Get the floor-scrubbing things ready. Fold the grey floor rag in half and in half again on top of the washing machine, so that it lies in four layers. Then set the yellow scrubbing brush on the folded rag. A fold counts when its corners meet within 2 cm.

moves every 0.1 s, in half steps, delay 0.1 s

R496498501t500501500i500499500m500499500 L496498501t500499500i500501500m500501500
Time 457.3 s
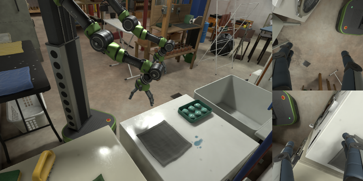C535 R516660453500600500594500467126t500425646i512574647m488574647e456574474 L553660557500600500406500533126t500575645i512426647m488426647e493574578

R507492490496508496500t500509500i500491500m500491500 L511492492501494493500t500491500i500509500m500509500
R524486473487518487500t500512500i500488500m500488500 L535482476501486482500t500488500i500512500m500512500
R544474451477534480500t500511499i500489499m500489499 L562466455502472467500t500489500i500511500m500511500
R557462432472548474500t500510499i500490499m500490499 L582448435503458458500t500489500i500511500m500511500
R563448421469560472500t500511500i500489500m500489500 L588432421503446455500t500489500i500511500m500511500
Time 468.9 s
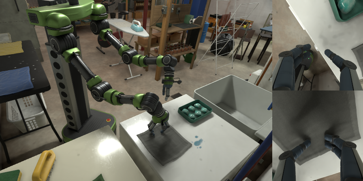C535 R540679406499600500402498482036t500473646i512527647m488526646e455644452 L559663471500600500496500400037t500528646i512474646m488474646e495626544

Rt500499500
R497502503
R496504507m500501500
R491504517500498500500
R487504532501496501500t500499500
R480502548501494501500
R474502559501492501500m500501500
R471504565500492500500i500500499
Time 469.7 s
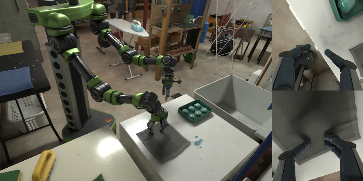C535 R538679410499600500402498480037t500472645i512526647m488526647e453647454 L559663471500600500496500400037t500528646i512474646m488474646e495626544

R471502568500490500500
R473502569500490500500
R473502566501490501500i500501500
R477502556m500501500
R481502544501494501500i500501501
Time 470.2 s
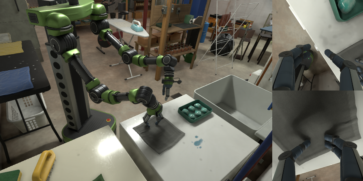C535 R533679421499600499403499474037t500472645i512526646m488526647e449655461 L559663471500600500496500400037t500528646i512474646m488474646e495626544

R489502528
Rt500500501
R494502508
R496502504
hold
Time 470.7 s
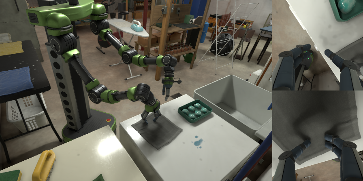C535 R531679428499600500404499471037t500472646i512527647m488527646e447658464 L559663471500600500496500400037t500528646i512474646m488474646e495626544

R499498501500500500500
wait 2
Rt500500499
hold
R499498501
hold
Rm500499500
Rm500499500
Rt500496500i500504500m500504500
Ri500505500
Ri500505500
Rt500498500i500504500
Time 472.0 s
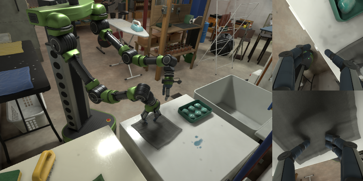C535 R531679428499600500404499471041t500470645i512529647m488529646e447658464 L559663471500600500496500400037t500528646i512474646m488474646e495626544

R497492503i500503500 L493500499500498500500
R494476503500502500500i500501500 L480504483501490501500
R482460499500504500500i500499500 L463510463503482500500
R452456486500508500500i500498500 L448518442503472500500
R421462474500510500500 L434522428501466501500
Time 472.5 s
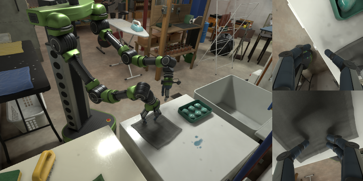C535 R530676428499600500404499472046t500468645i512532647m488530646e447658464 L556664468500600501500501400037t500528646i512474646m488474646e494626543

R401474466501512499500 L427526418500462500500
R398480466501512499500 L427524420499464499500
R414488473 L439520433496470499500
R436492481500506500500 L456514453496480499500
R463494491 L475508474496488499500
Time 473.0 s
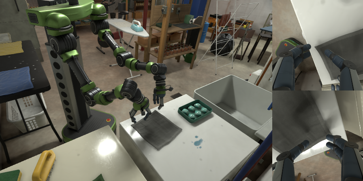C535 R512671421500600501402500480045t500468645i512531647m488530646e438663462 L543669452499600501524502403037t500528646i512474646m488474646e485628535

R483496497
hold
hold
hold
hold
hold
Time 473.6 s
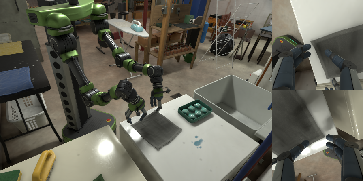C535 R508670420500600501402500481045t500468645i512531647m488530646e436664461 L540670449500600500529500404037t500528646i512474646m488474646e482628533

R499496504
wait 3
R494512500t500504500i500496500m500496500 L497510506500502500500
R492526497t500506499i500495499m500495499 L497524508
R490542496500498500500t500502500i500497500m500497500 L499538510500504500500
R492546497t500506499i500495499m500495499 L499544510
R493540499t500513497i500489498m500490498 L499540507
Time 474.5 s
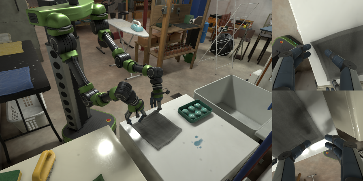C535 R507673419500600501402500480037t500472645i512527646m488527646e435665462 L540674449500600500528500404037t500528646i512474646m488474646e482630534

R494528500t500503500i500498500m500498500 L499528504
R497516500t500495502i500503501m500504501 L499516504
hold
hold
Rt500496500i500502500
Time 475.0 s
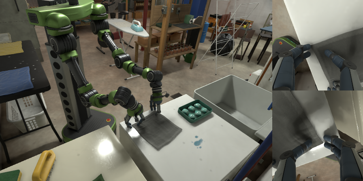C535 R506679419500600501402500480031t500476645i512524646m488524646e432667463 L540679450500600500527500404037t500527645i512474646m488474646e482631535

R500502503t500496500
Rt500496501
R500502503t500503501i500495500m500496500 L499504501t500495500i500504500m500504500
R503504503i500495500 L500506500
R504506504t500504500m500496500 L500506497t500495500i500505500m500505500
R507508504t500505500i500495500m500496500 L500508497t500495500i500504500m500504500
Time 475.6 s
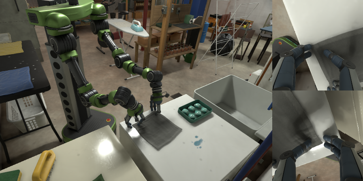C535 R507679419501600501402501480031t500475646i512522646m488524646e432667463 L540679449500600499528499404030t500524645i512477646m488477646e482631535

R507508504t500505500i500495500m500496500 L500508497i500504500m500504500
R507508504t500504500i500495500m500496500 L500508497t500496500i500504500m500504500
R506508506t500504500i500495500m500496500 L500508497t500496500i500504500m500504500
R506508506t500504500i500495500m500496500 L500508497t500496500i500504500m500504500
R507508504t500503501i500495500m500496500 L500508497i500504500m500504500
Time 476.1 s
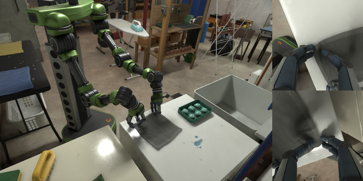C535 R509679419501600500402501480018t500482645i512516647m488518646e433666463 L541679448500600499528499404019t500518645i512483646m488483646e483628534

R507508504t500503501i500495500m500496500 L500508497t500497501i500504500m500504500
R506508506t500503501i500495500m500496500 L500508497t500497501i500504500m500505500
R506508506t500503501i500495500m500496500 L500508497t500497501i500504500
R504508504t500503501i500495500m500496500 L500508497t500497501i500504500m500505500
Rt500503501i500495500m500496500 Lt500497501i500504500m500505500
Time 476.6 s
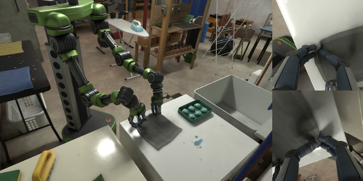C535 R510679420501600500402501480005t500488645i512509647m488512646e434666463 L541679446500600499527499404007t500512645i512488646m488489646e483625532

Rt500501501i500494500m500496500 Lt500497501i500504500m500505500
Rt500498500i500494499m500495500 Lt500497501i500505500m500505500
Rt500498500i500493499m500495500 Lt500501501i500505500m500506500
Rm500495500 Li500506500m500507499
R496504507t500499501m500494500 L494506508i500507499m500508499
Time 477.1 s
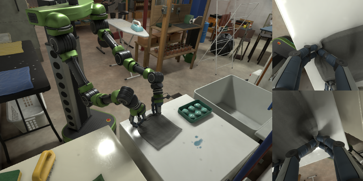C535 R510679420501600500402501480001t500488645i512505648m488507647e434666463 L541679445500600499527499404000t500510646i512492647m488493648e484623532

R491498514t500499501m500494500 L487500513t500501500i500507499
R484488524t500502499i500495498m500496498 L480490520t500494498i500506497m500506497
R477476534t500512495i500488494m500490494 L470478527t500485493i500511494m500512493
R474468537t500520491i500483491m500485491 L469472528t500477488i500516491m500517490
R476468532t500522489i500481490m500483491 L470470527t500477488i500517491m500519490
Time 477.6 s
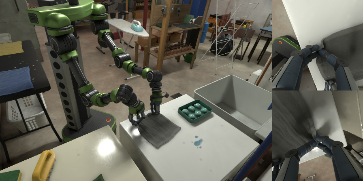C535 R508677423500600501402500480000t500487645i512503647m488504646e433667465 L538678448500600500528500404000t500511646i512496647m488496647e482630534

R483476523 L479478521
Rt500520490
R497494506
hold
hold
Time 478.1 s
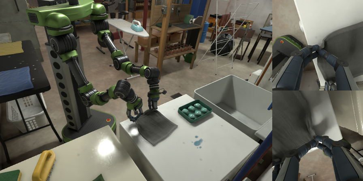C535 R505674426500600501402500480000t500488645i512503647m488503646e432668466 L535674451500600500527500404000t500510645i512496647m488496647e479636536

hold
hold
L499498501
L500498500
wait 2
L499498501
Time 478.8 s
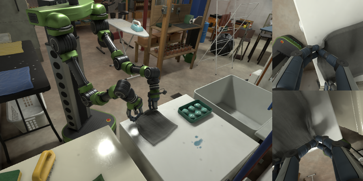C535 R505674426500600501402500480000t500488645i512503647m488503646e432668466 L535674451500600500527500404000t500510645i512496647m488496647e479635536

hold
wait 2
R483494520 L483496520
R470488535 L470488535
R467466538 L467468538
R479446524 L479446527
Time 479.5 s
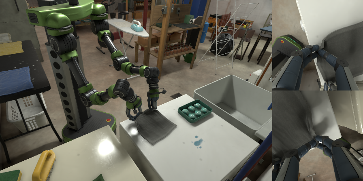C535 R504674427500600501402500480000t500488645i512503647m488503646e431669467 L535674452500600500527500404000t500510645i512496647m488496647e478638537

R510440490 L507440493
R540448455 L536448462500500500500
R555466437 L554464441496500496500
R558482434 L560482435487500490500
R547496448 L558498439475500483500
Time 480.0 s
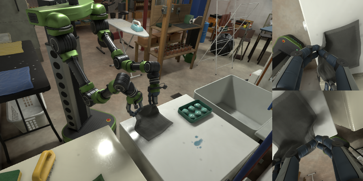C535 R506664425500600501402500480000t500488645i512503647m488503646e437663462 L536664450500600499527499404000t500510645i512496647m488496647e481632534

R534504461 L551508446466500477500
R524508473 L541514459466500477500
R516510482 L530514470473500482500m500518491
L518508482484500487500
hold
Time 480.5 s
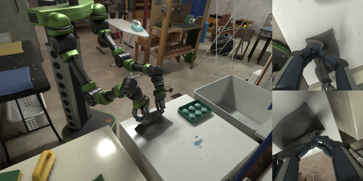C535 R514665416500600501402500480000t500488645i512503647m488503646e442658457 L546665438513597481526478406000t500510645i512496647m488496647e482629534

hold
R500498503
L499498504497500500500
hold
hold
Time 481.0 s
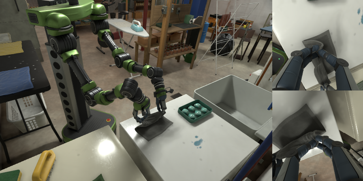C535 R514665416500600501402500480000t500488645i512503647m488503646e442658457 L548666437516596478525474407000t500510645i512496647m488496647e482629534

hold
R507500499 L504498501
R516502496 L510502499
R524512493 L517510497
R525524492 L518522496
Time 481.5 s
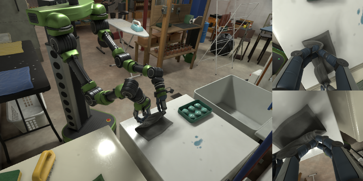C535 R516665415500600501402500480000t500488645i512503647m488503646e443657457 L549666437516596477525474407000t500510645i512496646m488496647e482629534

R520534492 L514532494
R513540493 L507538496
R507538496 L503532497
R503530497 L501524501
R500518500 L500514503
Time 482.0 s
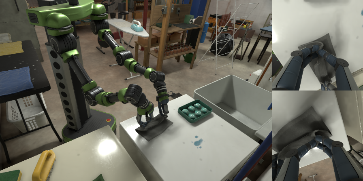C535 R520672413500600501402500480000t500488645i512503647m488503646e443657457 L552673435515596477525474407000t500510645i512496646m488496647e484624532

hold
hold
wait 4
L496496504
hold
hold
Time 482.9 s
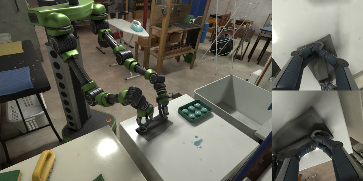C535 R520675413500600501402500480000t500488645i512503647m488503646e442658457 L552675435516596477525474407000t500510645i512496646m488496647e485623532

hold
L497488503
L497478500
L497466497
L499460496
L499460496
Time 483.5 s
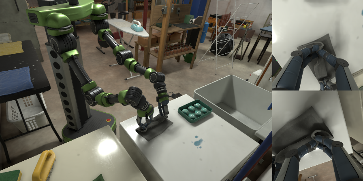C535 R520675413500600501402500480000t500488645i512503647m488503646e442658457 L552673435516596477525474407000t500510645i512496646m488496647e485622532

L499468499
L499480501
hold
hold
hold
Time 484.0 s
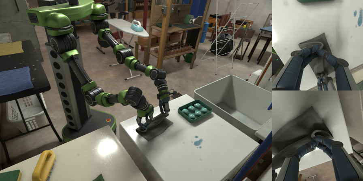C535 R520675413500600501402500480000t500488645i512503647m488503646e442658457 L552667433516596477525474407000t500510645i512496646m488496647e485619531

L497498506494500494500
L497500506487500490500
L497508508482500487500
L499514510482500487500
L501524507487500490500
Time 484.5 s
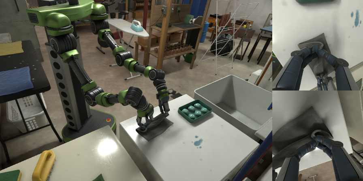C535 R520675413500600501402500480000t500488645i512503647m488503646e442658457 L552667433520594472524468408000t500510645i512496646m488496647e483627533

L503532503
L503530500
L501524499499500499500
L500514500
hold
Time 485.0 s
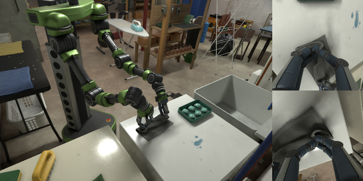C535 R520675413500600501402500480000t500488645i512503647m488503646e442658457 L553673433523592467523462410000t500510645i512496646m488496647e482632536

hold
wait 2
Rt500517491i500485492m500487493 Lt500481490i500513493m500514492
Rt500505497i500501497m500501498 Lt500495496i500499498m500499497
Rt500490500i500518499m500517500 Lt500511500i500483500m500483500
Rt500484501i500523500m500521501 Lt500517500i500479500m500480500
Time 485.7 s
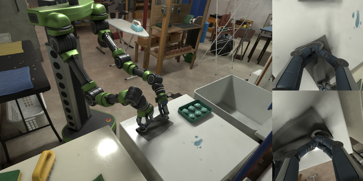C535 R520675413500600501402500480000t500488645i512503647m488503646e442658457 L553674433524591467522462410000t500510645i512496646m488496647e482632535

Rt500483502i500522501m500523501 Lt500519502i500479501m500478501
Rt500491501i500512500m500512500 Lt500510500i500489500m500488500
Rt500497500i500504500m500504500 Lt500503500i500496500m500495500
hold
hold
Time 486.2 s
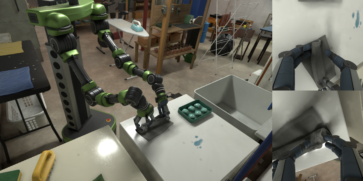C535 R520675413500600501402500480037t500472645i512527646m488527647e442658457 L553674433524591467522462410038t500528645i512474646m488473647e482632535

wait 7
R504494496 L501492499496500499500
R514488486 L511486489490500493500
R521484476 L520480480484500490500
R526482472 L524478473482500487500
R524472473500498500500 L524464476486500489500
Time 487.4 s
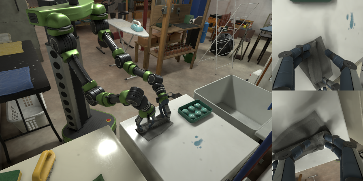C535 R522673410500600501402500480037t500472645i512527647m488526647e444656456 L556672431527589462521456413038t500528645i512474646m488473647e482631535

R518458479500492500500 L518442485493502493500
R507444484501478499500 L515428518503506500500
R494438489503462497500 L518428567513510507500
R479456490503448494500 L522444613521512513500
R466490489503440492500 L523460640527514516500
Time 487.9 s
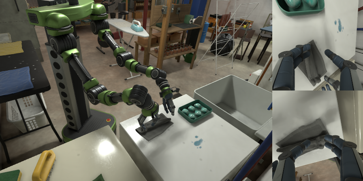C535 R525665406500600502406501466037t500472645i512527647m488526647e449648450 L560661433527588461517456412038t500528645i512474646m488473647e485628535

R462518490504444490500 L523470651528514517500
R468528493504454490500 L521476654530514519500
R477522497503470492500 L522478656531514517500
R487514501501484496500 L521480657531514517500
L522480656532514519500
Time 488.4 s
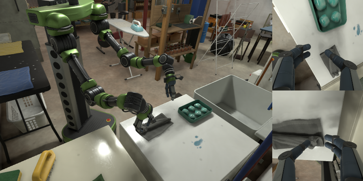C535 R519667404505600505421507439037t500472645i512527647m488526647e446647446 L565656460515596475513473404038t500528645i512474646m488473647e492633546

L522480656532514519500
L519480642531512517500
L515484615525508514500
L508488579518506510500
L503492545
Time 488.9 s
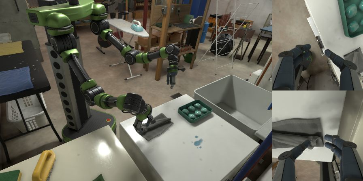C535 R519668404505600505423507436037t500472645i512527647m488526647e445648446 L569652490502600495506495400038t500528645i512474646m488473647e500631554

L501496521
hold
hold
hold
hold
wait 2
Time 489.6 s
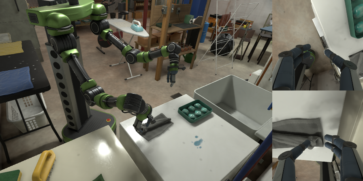C535 R519668404505600505423507436037t500472645i512527647m488526647e445648446 L570652495500600500504500400038t500528645i512474646m488473647e501630556

L499500501
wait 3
R494496508492494494500t500496500i500504500m500505500 L489506477496500499500t500496500i500503500m500504500
R491496514482486490500t500492500i500508500m500508500 L479514448490498499500t500489500i500511500m500511500
R489496523470478484500t500493500i500507500 L465526414486496497500t500495499i500504499m500504499
R484498527462470481500 L455532389480496497500t500498500i500501500m500502500
R483498531458466480500 L450536375477496497500t500499500i500501500m500501500
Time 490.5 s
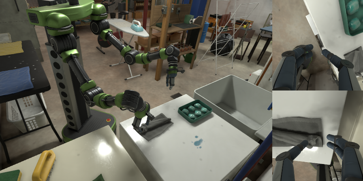C535 R518668406512599495429505430051t500465645i512533647m488533647e443651448 L566655486501600495506494400024t500521645i512480646m488480646e499631554

R481498532455464480500 L448538368477494497500t500491498i500507499m500508499
R483498534456464481500 L448538368477492497500t500498500i500502500m500502500
R483498531455462483500 L448538368477492497500
R483498531455462483500 L448538368479492498500t500494499i500505499m500505499
R483498531455462483500 L450540370479490498500t500499501i500502501m500502501
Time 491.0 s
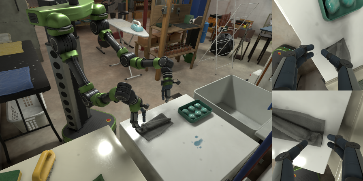C535 R515668411530590469449488415052t500465645i512534647m488534647e436663459 L556663458503598480510479403019t500518645i512482646m488482646e492632545

R481498532455462486500 L452550375480490497500t500496499i500503499m500503499
R481498530455464486500 L455560389480490497500t500503501i500499501m500499501
R484498527462470487500 L468560425486490497500
R490500521472476491500 L482552462489492497500i500499501
R494508514483486494500 L494532489
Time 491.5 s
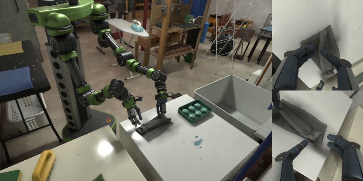C535 R512667416548574454469465412052t500465645i512534647m488534647e427671469 L548674435505595468516468407015t500516645i512484646m488484647e486627535

R497518506
R500530497 L500504503
R506532489
R511526477
R519514468 Lm500499500
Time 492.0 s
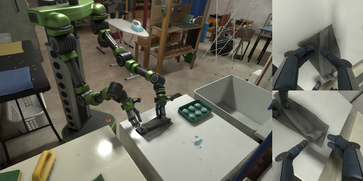C535 R512672416552571452472461412052t500465645i512534647m488534647e423674473 L548677434507594466517466408015t500517645i512484646m488485647e485628535

R521502462
R521492459
R519484459
R516480459
R511482466 Li500499501
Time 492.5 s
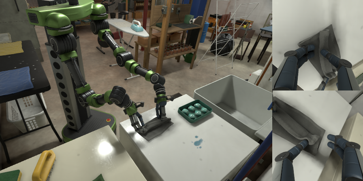C535 R516672408552571452472461412052t500465645i512534647m488534647e427671468 L548677433507594466517466408015t500517645i512485646m488485646e485627535

R509484475 Lm500498501
hold
Li500498501
hold
R500498500
Li500498500
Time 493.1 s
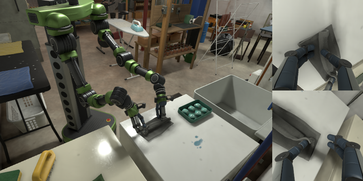C535 R518670403552571452472461412052t500465645i512534647m488534647e429668464 L548677433507594466517466408015t500517645i512485647m488485646e485628535

R499498501
Lt500514501m500498501
Lt500522504
Lt500522503
Lt500523501
